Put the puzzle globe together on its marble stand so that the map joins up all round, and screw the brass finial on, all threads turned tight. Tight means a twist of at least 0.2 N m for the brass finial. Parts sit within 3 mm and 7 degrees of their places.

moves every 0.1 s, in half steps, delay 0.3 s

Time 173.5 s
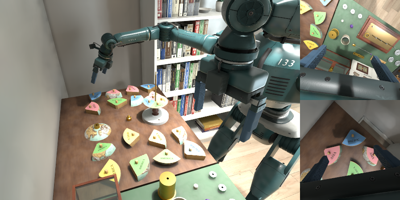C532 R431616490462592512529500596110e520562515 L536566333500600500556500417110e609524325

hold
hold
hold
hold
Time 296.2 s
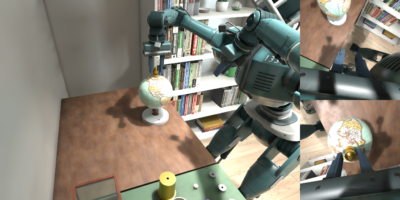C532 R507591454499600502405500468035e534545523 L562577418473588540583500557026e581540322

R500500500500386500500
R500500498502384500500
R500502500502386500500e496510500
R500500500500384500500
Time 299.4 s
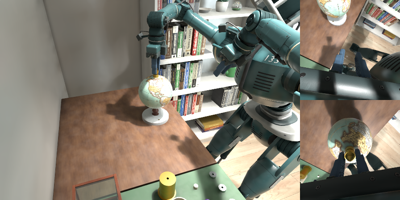C532 R507592454500600500548500588025e538537522 L562577418473588540583500556026e581540322

R500500498498616502500
R500498498498576500500
hold
hold
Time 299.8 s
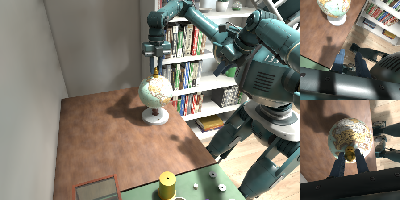C532 R507592454500600501598500519025e540533521 L563577418473588540583500557026e581540322

hold
R500498498498500502510
hold
hold
R500500500500498500500
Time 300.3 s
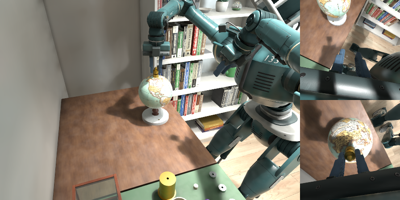C532 R507592454500600500600500495025e540531521 L562577418473588540583500557026e581540322

R500502500500472500500
R500500500502426500500e494510502
R500500502502390500500
R500500500502376500500
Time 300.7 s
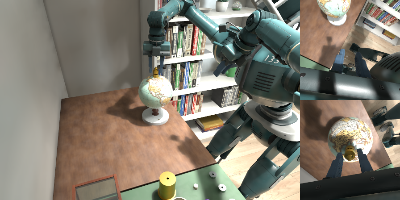C532 R507592454500600500600500495035e540532521 L562577418473588540582500557026e581540322

R500502500502374500500e492518505
R500500500502374500500
R500500500502376500500
R500500500502376500500
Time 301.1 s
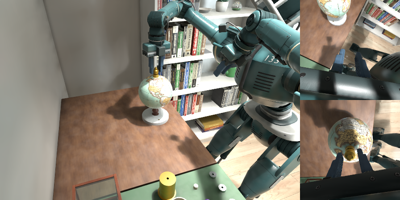C532 R507592454500600500581500559035e539535522 L562577418473588540583500557026e581540322

R500500500500376498500e494514504
R500500500500376500500
R500500500500376500500
R500502500502374500500
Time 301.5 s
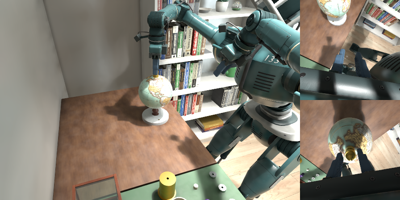C532 R507592454500600500504500600035e537539523 L562577418473588540583500557026e581540322

R500502500502374500500e496512502
R500500500500374500500
R500498502500376500500
R500500502502376500500e496512502
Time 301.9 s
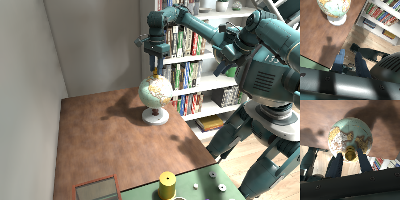C532 R507592454500600500425500566035e535543523 L562577418473588540583500557026e581540322

R500502500502376500500
R500500498502374500500
R500500500500376500500e496512502
R500500500500376500500
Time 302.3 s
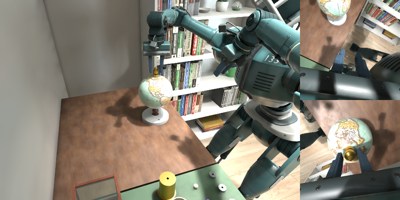C532 R507592454500600500402500482035e534545523 L562577418473588540582500557026e581540322

R500500500500376500500
R500502500502374500500e496510500
R500500500502374500500
R500500500502374500500
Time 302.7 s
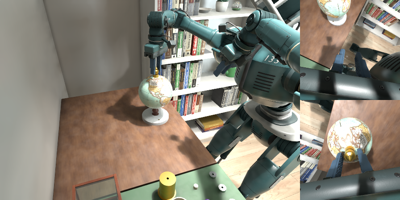C532 R507591454500600500452500412035e533548524 L562577418473588540583500557026e581540322

R500500500500402500465
R500500500500450500500
hold
hold
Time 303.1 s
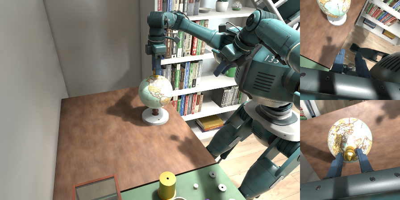C532 R507592454500600500540500408035e532550523 L563577418473588540583500557026e581540322

hold
hold
R500500498500528500500e502492500
R500500498500574500500
R500500498498610500500
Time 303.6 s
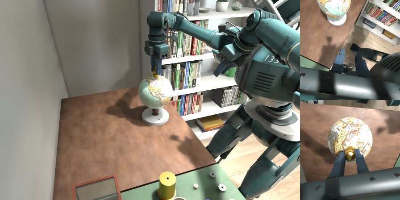C532 R507592454500600500559500419024e532551523 L562577418473588540583500557026e581540322

R500500500498622500500e506486500
R502500500498626500500
R500500498500624500500
R500500498498624500500e506486500
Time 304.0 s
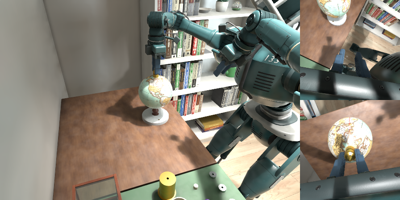C532 R507592454500600500518500402024e532550523 L562577418473588540583500556026e581540322

R500500498498624500500
R500500498498626500500
R500500498498626500500e506486500
R500500498498626500500
